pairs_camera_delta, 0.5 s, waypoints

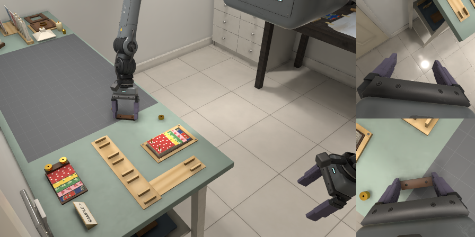R -221 -13 1284, -3 97 25, -99 -7 12, 81. L 331 201 771, -46 65 60, 11 -63 77, 94. Base. Camera 830, -2 -77 -64

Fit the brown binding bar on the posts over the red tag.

R: position x=+1 y=-32 z=-29 rotation rx=+0.0 ry=+0.4 rz=+0.3 grip=-8 | L: position x=+0 y=+0 z=+0 | base forward=+0 left=+0 turn_left=+0.0
